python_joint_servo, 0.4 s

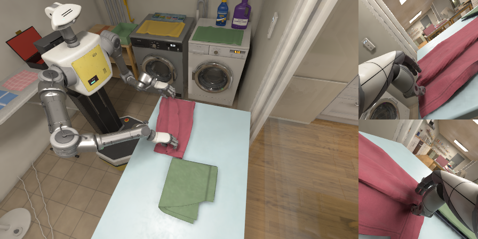R joints 71 51 -84 92 -142 34 -119, 694 -116 38, 20 9 -98, 89 41 22, 43, tips 14 21 134, 25 80 135, 6 81 135, -12 80 131. L joints -11 13 -26 131 -30 -66 40, 493 244 38, 41 8 -91, -89 -18 -42, 43, tips 14 -21 134, 25 -81 135, 6 -80 135, -12 -81 131. Torso joints 694. Base. Camera 1019 -543 986, -30 53 -80, 89 45 -4
right.servo_j([1.234, 0.895, -1.469, 1.611, -2.472, 0.601, -2.077])
right.gripper.move(0.043)
right.move_thumb(0.014, 0.021, 0.134)
right.move_index(0.025, 0.080, 0.135)
right.move_middle(0.006, 0.081, 0.135)
right.move_ring(-0.012, 0.080, 0.131)
left.servo_j([-0.194, 0.235, -0.450, 2.291, -0.527, -1.144, 0.690])
left.gripper.move(0.043)
left.move_thumb(0.014, -0.021, 0.134)
left.move_index(0.025, -0.081, 0.135)
left.move_middle(0.006, -0.080, 0.135)
left.move_ring(-0.012, -0.081, 0.131)
torso.move(0.694)
base.move(0.000, 0.000, 0.000)

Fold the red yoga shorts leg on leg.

right.servo_j([1.264, 0.919, -1.507, 1.666, -2.395, 0.643, -2.094])
right.move_thumb(0.013, 0.021, 0.134)
right.move_middle(0.006, 0.080, 0.135)
left.servo_j([-0.139, 0.229, -0.451, 2.376, -0.392, -1.414, 0.609])
left.move_index(0.025, -0.080, 0.135)
left.move_middle(0.006, -0.081, 0.135)
